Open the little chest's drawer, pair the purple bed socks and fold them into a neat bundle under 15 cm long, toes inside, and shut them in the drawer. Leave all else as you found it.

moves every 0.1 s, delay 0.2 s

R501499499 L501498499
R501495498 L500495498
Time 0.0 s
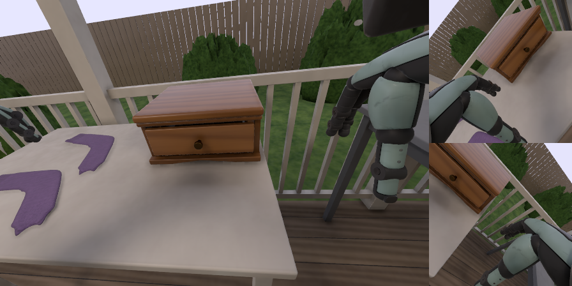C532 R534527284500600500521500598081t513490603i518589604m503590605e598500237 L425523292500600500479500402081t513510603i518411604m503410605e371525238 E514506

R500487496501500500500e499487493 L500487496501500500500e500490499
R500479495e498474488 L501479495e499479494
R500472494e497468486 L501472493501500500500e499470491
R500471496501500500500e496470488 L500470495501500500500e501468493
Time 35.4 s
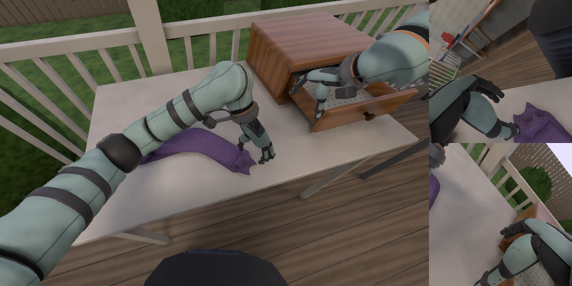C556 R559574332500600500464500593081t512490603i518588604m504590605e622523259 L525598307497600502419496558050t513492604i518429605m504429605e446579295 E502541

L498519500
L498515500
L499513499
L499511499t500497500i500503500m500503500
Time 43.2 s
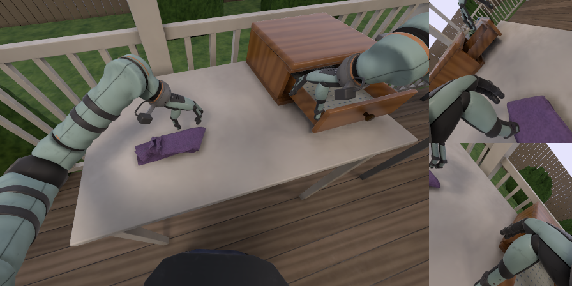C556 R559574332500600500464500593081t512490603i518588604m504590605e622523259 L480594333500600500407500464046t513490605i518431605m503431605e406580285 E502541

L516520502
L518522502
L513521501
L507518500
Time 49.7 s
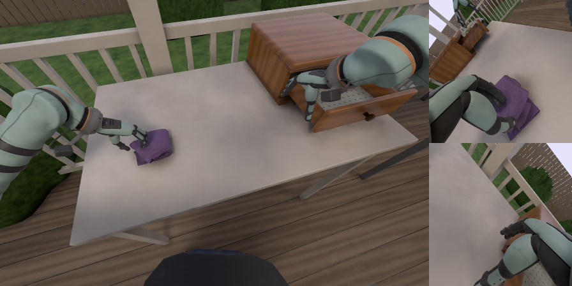C556 R547576331500600500464500593081t512490603i518588604m504590605e618524266 L439594316500600500407500463028t513481604i517440605m504440605e378577255 E502541

R451505493 L467484489500486500500
R449505493 L462489488500484500500
R450506493 L462491488500483500500e489494467
R451507494501500501500 L462491488500483500500e492498468
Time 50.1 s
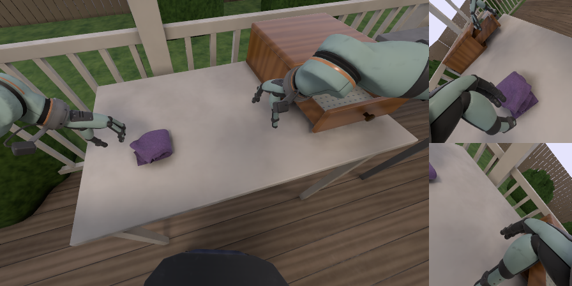C556 R528579329500600501464499593081t512490603i518588604m504590605e606525280 L426588313500600500415500447028t513481604i517440605m504440605e371569243 E502541

R451507494 L463491488500483500500e494498470
R451506493 L463491488499483500500e496498473
R451506493 L463491488499483501500e498500476
R451506493501500501500 L463491487500483501500e499500477
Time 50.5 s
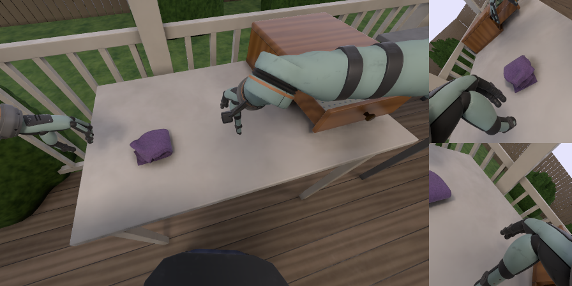C556 R506582326499600501464499593081t512490603i518588604m504590605e588526291 L410584308501600500432501427028t513481604i517440605m504440605e368568229 E502541

R452506493 L465492488500484500500
R452506493 L470493490500486501500
R451505494501500501500 L478494493500490501500
R451506494 L489496495500494500500
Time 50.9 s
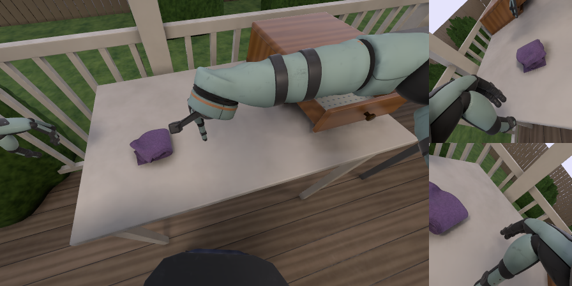C556 R484585324499600502464498593081t512490603i518588604m504590605e567528297 L394581303500600500452500413028t513481604i517440605m504440605e368568219 E502541

R452506494
R455505494
R459505494
R466504495501499502500 L501498499
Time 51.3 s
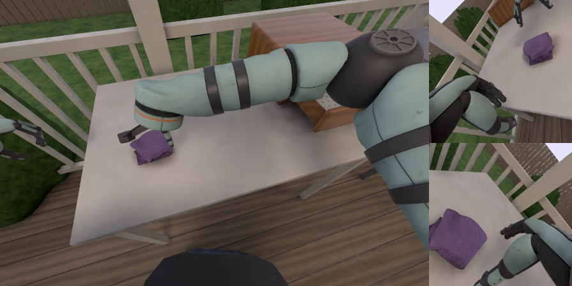C556 R460589321499600502465498594081t512490603i518588604m504590605e545530297 L391581302500600500456500410028t513481604i517440605m504440605e368568217 E502541

R473502496e474513494
R486500498501500501500e485509496
R497499499
hold
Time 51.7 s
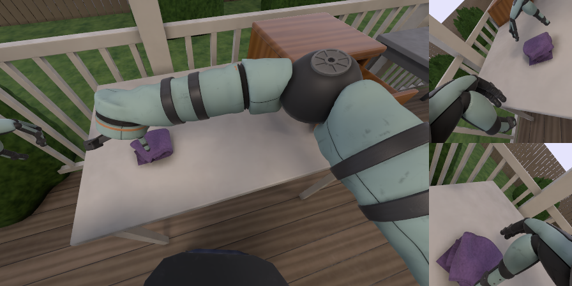C556 R450591320498600503464497593081t512490603i518588604m504590605e534534294 L391581302500600500456500410028t513481604i517440605m504440605e368568217 E502541

hold
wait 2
R502498500
R503498500
hold
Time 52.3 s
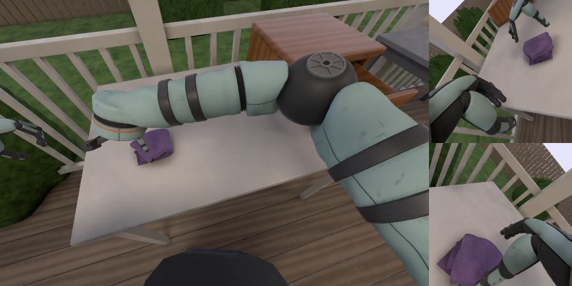C556 R450591320498600503464496593081t512490603i518588604m504590605e534534294 L391581302500600500456500410028t513481604i517440605m504440605e368568217 E502541

hold
hold
R502508500e497502499
R502517502e496504499
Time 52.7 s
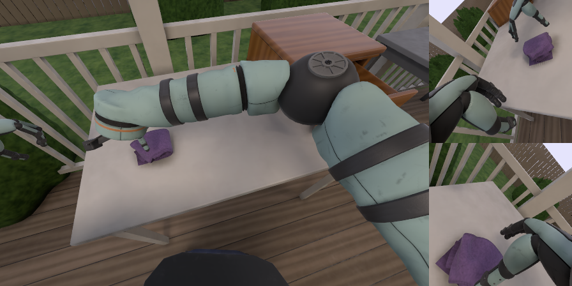C556 R450591321497600503464496593081t512490603i518588604m504590605e534534294 L391581302500600500456500410028t513481604i517440605m504440605e368568217 E502541

R503521503
R503524503
R502521502
R502517501
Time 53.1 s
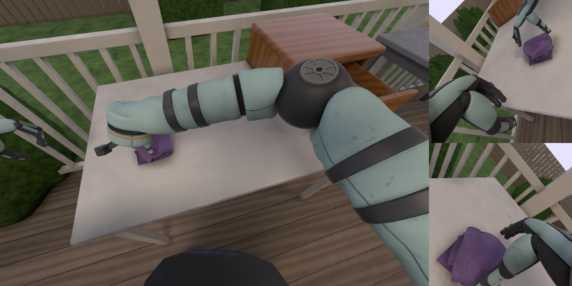C556 R451600322498600503464496593081t512490603i518588604m504590605e533538294 L391581302500600500456500410028t513481604i517440605m504440605e368568217 E502541

R502516500
R501515499
R501514499
R501512499
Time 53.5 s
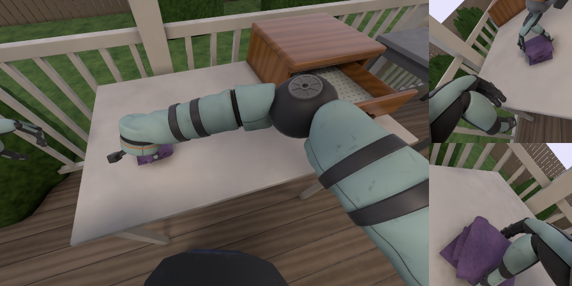C556 R451609323498600503464496593081t512490603i518588604m504590605e533543294 L391581302500600500456500410028t513481604i517440605m504440605e368568217 E502541

R501507499
hold
hold
Rt500502501i500497501m500497500
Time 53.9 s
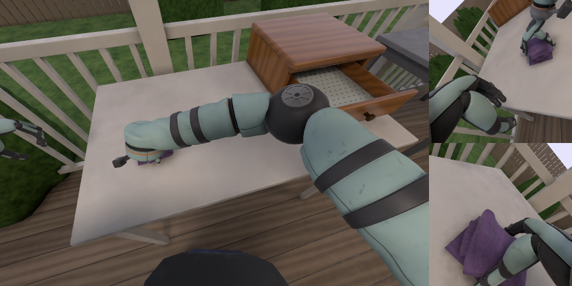C556 R451612323497600503464496593081t512489603i518588604m504590605e532545294 L391581303500600500456500410028t513481604i517440605m504440605e368568218 E502541

Rt500505501i500495501m500495500
Ri500495501
Rt500506501i500497500m500495500
R501499499i500500499m500495500
Ri500502499m500495500
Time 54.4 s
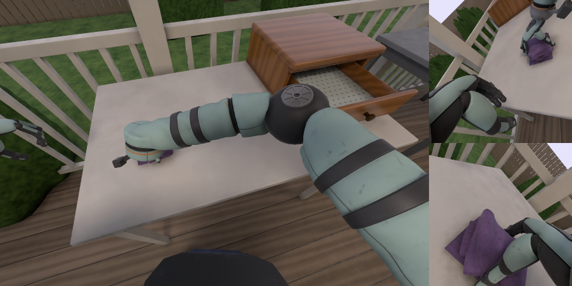C556 R451612323497600503464496593080t512491603i517581607m504586605e532545294 L391581303500600500456500410028t513481604i517440605m504440605e368568217 E502541

Rm500495500
Rm500495500
Ri501507498m500495500
Rt501506500m500495500
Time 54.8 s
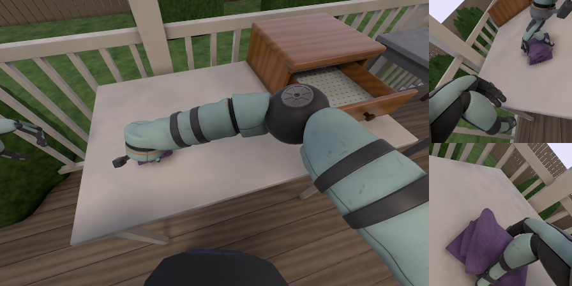C556 R451612323497600503464497593074t512493604i517580607m504580605e532545294 L391581303500600500456500410028t513481604i517440605m504440605e368568218 E502541

Rt501507501m500495500
Rt501508501i500504499m500495500
Rt500508501m500495500
Rm500495500
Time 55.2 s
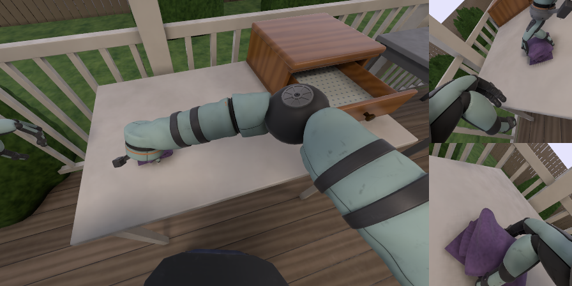C556 R451612323498600503464497593073t512494604i518585606m504575605e532545294 L391581303500600500456500410028t513481604i517440605m504440605e368568218 E502541

Rt500508501m500495500
Rm500495500
Rm500495500
Rt501507501m500495500
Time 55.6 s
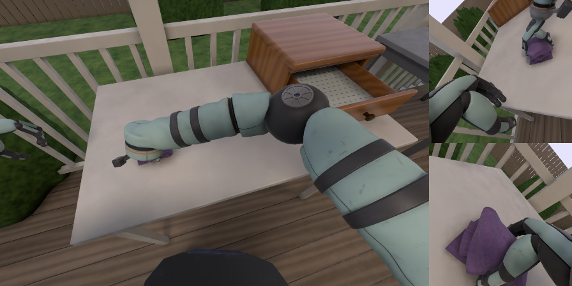C556 R451612323498600502464497593069t512497604i518587605m504570605e532545294 L391581303500600500456500410028t513481604i517440605m504440605e368568218 E502541

Rm500495500
Rm500495500
Rt500502500m500495500
Rm500495500
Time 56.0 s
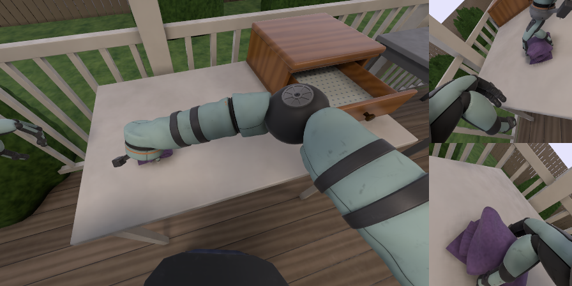C556 R451612323498600502464497593066t512498604i518587605m504564605e532545294 L391581303500600500456500410028t513481604i517440605m504440605e368568218 E502541

Rm500495500
Rm500495500
Rm500495500
Rm500495500
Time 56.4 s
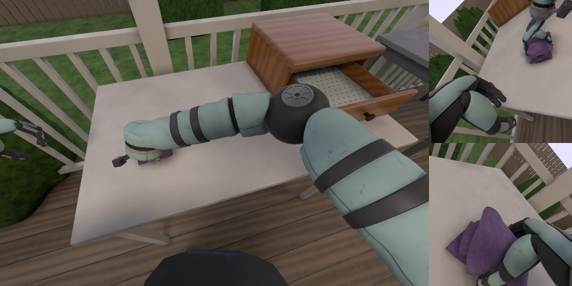C556 R451612323498600503464497593063t512497604i518587605m504559605e532545294 L391581303500600500456500410028t513481604i517440605m504440605e368568218 E502541

Rm500495500
Rm500494500
Rm500494500
Rm500494500
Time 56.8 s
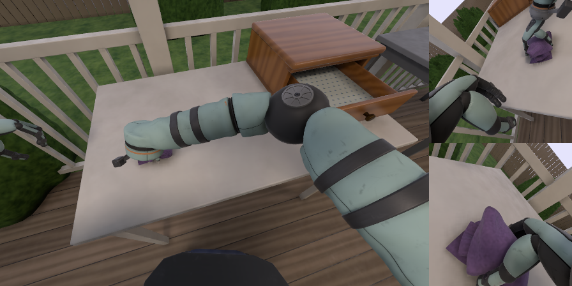C556 R451612323498600503464496593061t512497604i518587605m504555606e532545294 L391581303500600500456500410028t513481604i517440605m504440605e368568218 E502541

Rm500494500
Rm500494500
Rm500494500
Rm500494500
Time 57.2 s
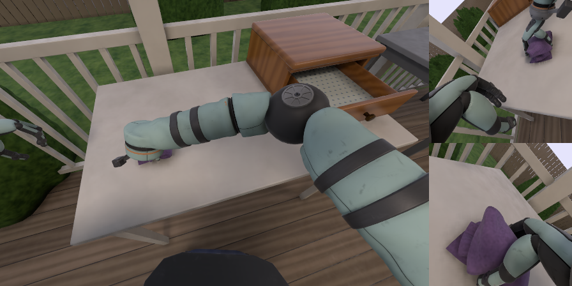C556 R451612323497600503464496593058t512498604i518587605m504550606e532545294 L391581303500600500456500410028t513481604i517440605m504440605e368568218 E502541

Rm500494500
Rm500494499
Rm500494499
Rm500494500
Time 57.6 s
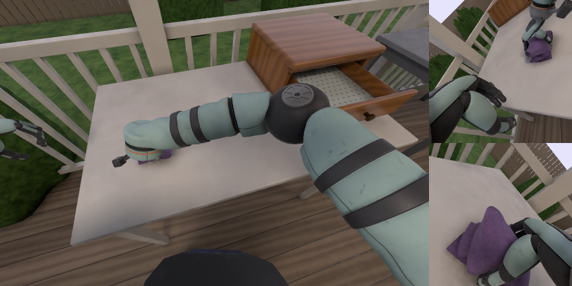C556 R451612323497600503464496593055t512499604i518587605m504544606e532545294 L391581303500600500456500410028t513481604i517440605m504440605e368568218 E502541

Rt500503501m500498500
Rt501514501i500493502m500498498
Rt501525499i499486503m500495496
Rt502532497i499481503m500492495
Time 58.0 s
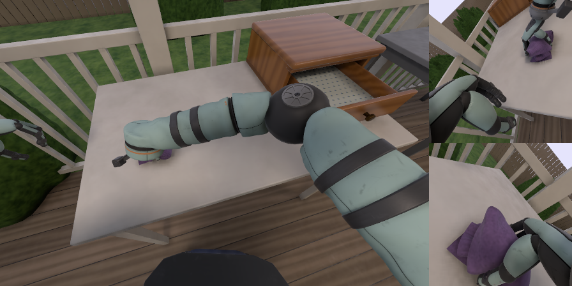C556 R451612323498600503464496593051t512500604i518586605m504541605e532545294 L391581303500600500456500410028t513481604i517440605m504440605e368568218 E502541

Rt502529496
Rt502524494i500487498m502490496
Rt501519495i500489497
Rt500516495i500489497
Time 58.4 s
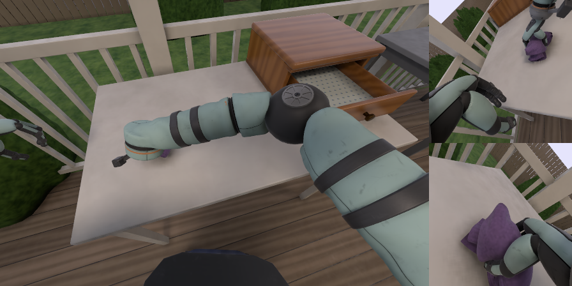C556 R451612323497600503464496593019t515522603i517569608m502539604e532545294 L391581303500600500456500410028t513481604i517440605m504440605e368568218 E502541

Rt500521493i500486496
hold
Rt500519493
Rt500519493
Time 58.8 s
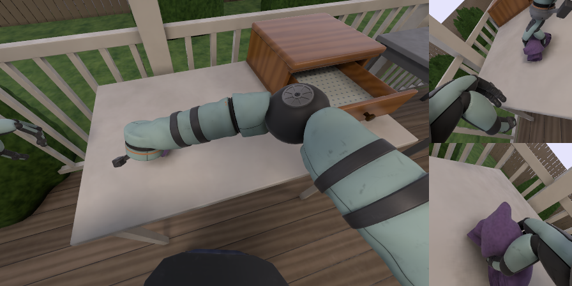C556 R451612323497600503464496593007t516528602i517554604m502540605e532545294 L391581303500600500456500410028t513481604i517440605m504440605e368568218 E502541

R501499499i500497499
R501491499
R501481499t499519492i500496499
R501469498
R501460498
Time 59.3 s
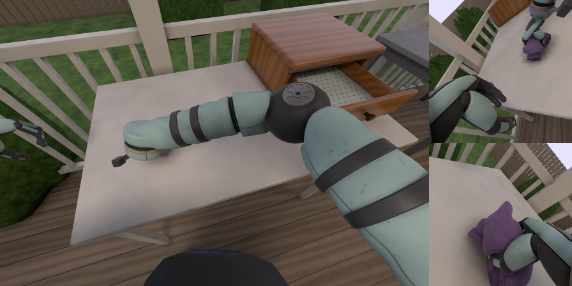C556 R451609323498600503464496593004t517530602i517553603m502541606e533542294 L391581302500600500456500410028t513481604i517440605m504440605e368568217 E502541

R501457499e503477499
R501459499e503481499
R501467499
R501476499
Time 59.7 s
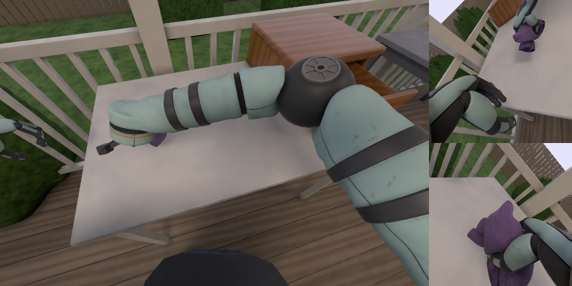C556 R451593323497600503464496593004t517531602i517553603m502541606e535532294 L391581303500600500456500410028t513481604i517440605m504440605e368568217 E502541

R501486499
hold
hold
hold
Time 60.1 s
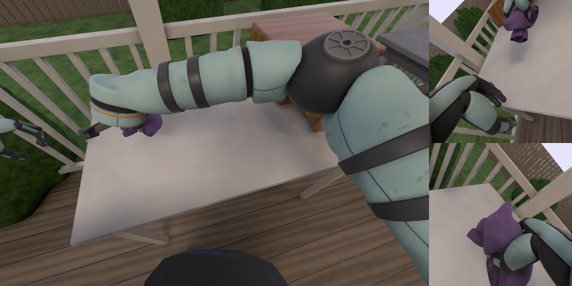C556 R451585322497600503464496593004t517531602i517553603m502541606e535528294 L391581302500600500456500410028t513481604i517440605m504440605e368568217 E502541

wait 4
R514497502500502500500
R529496506500504500500
R539495509500505500500
R545494510499506500500
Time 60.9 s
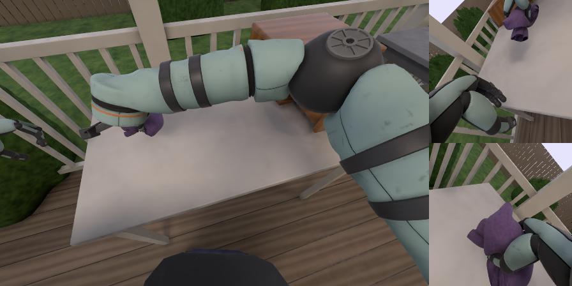C556 R455584323498600503466496594004t517531602i517553603m502541606e541526295 L391581302500600500456501410028t513481604i517440605m504440605e368568217 E502541

R549494511499507499500
R552494512499508499500e541496502
R553494512499508499500e543498500
R554494512500507499500
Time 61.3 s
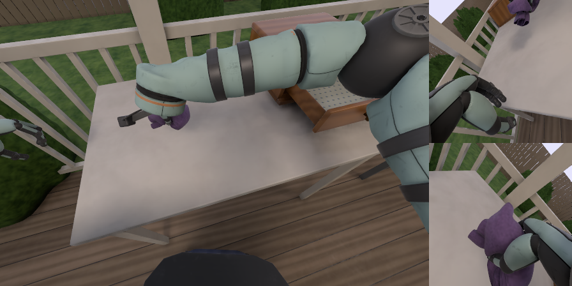C556 R475582328498600503475497597004t517531602i517553603m502541606e558523297 L391581302500600500456500410028t513481604i517440605m504440605e368568217 E502541

R554494512500507499500
R554493512499508500500
R554493512499508500500
R553494512499508499500
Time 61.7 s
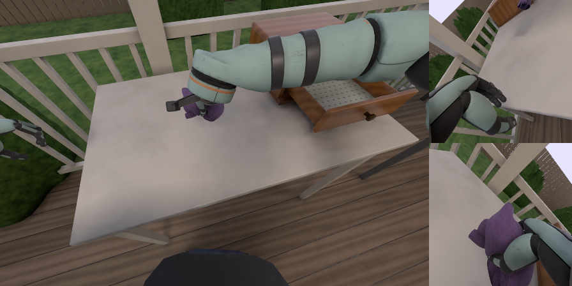C556 R498580334498600503486497599003t517531602i517553603m502541606e577521294 L391581302500600500456500410028t513481604i517440605m504440605e368568217 E502541

R553494512499508499500
R553493512499507499500
R553493512500507499500
R553494512500508499500
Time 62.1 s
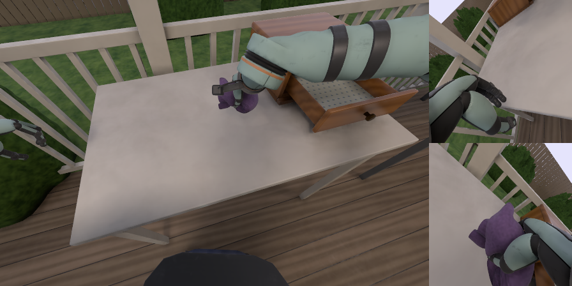C556 R522578340499600501497498600003t517531602i517553603m502541606e594520287 L391581302500600500456500410028t513481604i517440605m504440605e368568217 E502541

R553494512500508500500
R554494513500507500500
R553494512499507499500
R553493512499508499500
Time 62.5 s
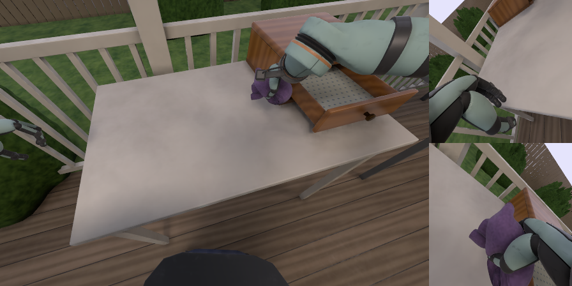C556 R545576345499600501508499600003t517531602i517553603m502541606e606520278 L391581302500600500456500410028t513481604i517440605m504440605e368568217 E502541

R553494512500508500500
R552496512500507500500
R549502512500506499500
R545509512500504499500
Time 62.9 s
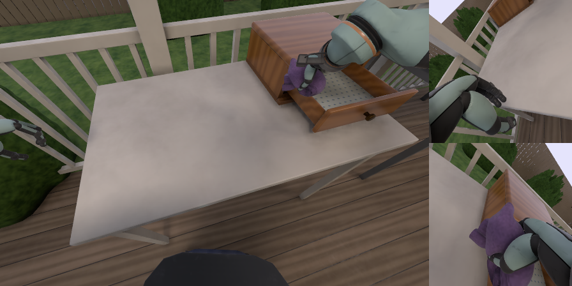C556 R568574351499600500519500598003t517532602i517553603m502541606e614521270 L391581302500600500456500410028t513481604i517440605m504440605e368568217 E502541

R541516511500503500500
R537521510
R535524510
R533525510
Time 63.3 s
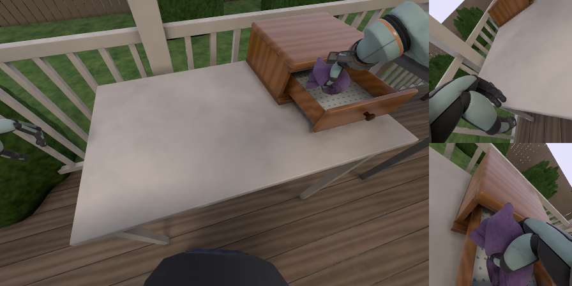C556 R588580357499600500525501597003t517532602i517553603m502541607e617526268 L391581302500600500456500410028t513481604i517440605m504440605e368568217 E502541

R532526509
R530524509
R526517507
R521511505
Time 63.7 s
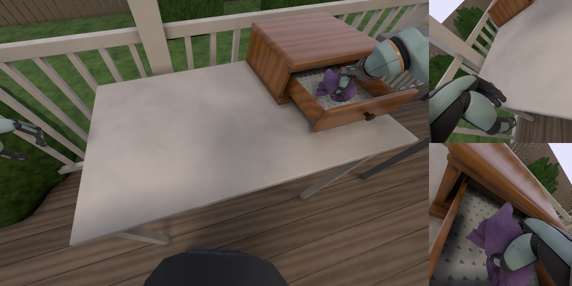C556 R602592361499600500525501597003t517532602i517553603m502541607e618532269 L391581302500600500456500410028t513481604i517440605m504440605e368568217 E502541

R519508504
R516505504t499516494
R510501502t498504500i500505502m501502499
Rt497482505i501523504m500527503
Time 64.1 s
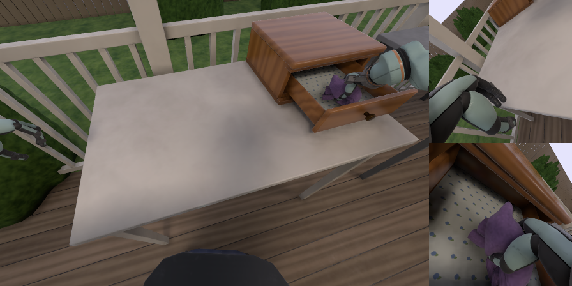C556 R612597364500600500525500597003t517532602i517553603m502541607e618536270 L391581302500600500456500410028t513481604i517440605m504440605e368568217 E502541

R500497499t496460502i501534501m501544500
Rt497459499i501529498m502539498
Rt499471495m502523496
Rt500489497i500505498m501511496
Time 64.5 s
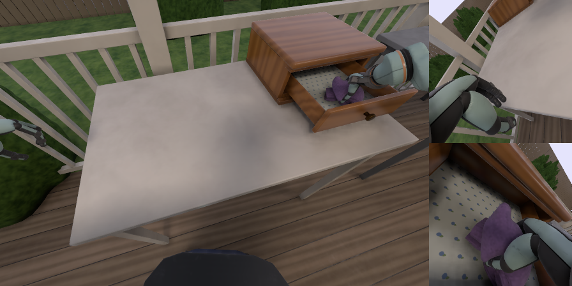C556 R613597365500600500525500597058t513507607i518581607m502574609e618536270 L391581302500600500456500410028t513481604i517440605m504440605e368568217 E502541

Rm500504498
hold
hold
hold
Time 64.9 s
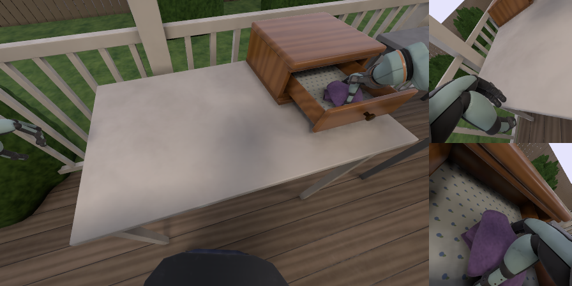C556 R613597365500600500525500597081t513489603i518589604m504590605e618536270 L391581302500600500456500410028t513481604i517440605m504440605e368568217 E502541

hold
hold
hold
Rt500501500
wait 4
R499499498
hold
hold
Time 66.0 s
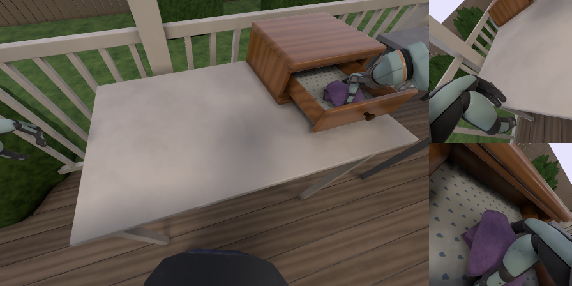C556 R613597365500600500525500597081t513490603i518589604m504590605e618536270 L391581302500600500456500410028t513481604i517440605m504440605e368568217 E502541

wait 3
R500496499
R500486499
R500475498
R500465498
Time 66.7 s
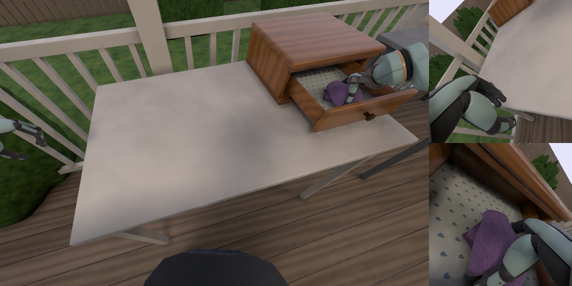C556 R613596365500600500525500597081t513490603i518589604m504590605e618535270 L391581302500600500456500410028t513481604i517440605m504440605e368568217 E502541

R500459496
R502463485502499500500
R505472472504498501500
R508484459506496501500
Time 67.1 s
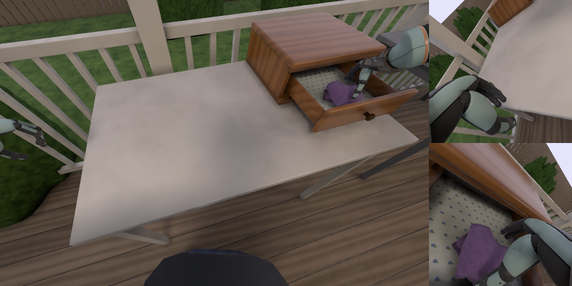C556 R613580362500600501524499597081t513490603i518590604m504590605e620528265 L391581302500600500456500410028t513481604i517440605m504440605e368568217 E502541

R510494450507495501500
R510499446507495502500
R509500446507495502500
R508500447507495502500
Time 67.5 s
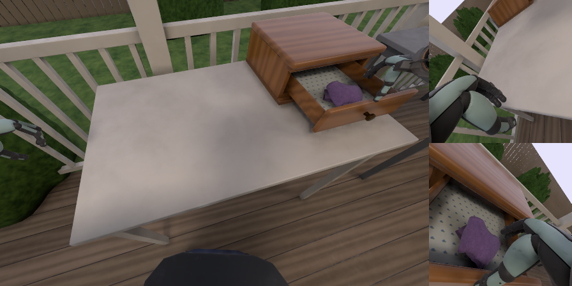C556 R616576345499599511519490598081t513490603i518590604m504590605e629524242 L391581302500600500456500410028t513481604i517440605m504440605e367568217 E502541

R508500450506495503500
R507500459505496502500
R505500470503497502500
R503500483501498501500
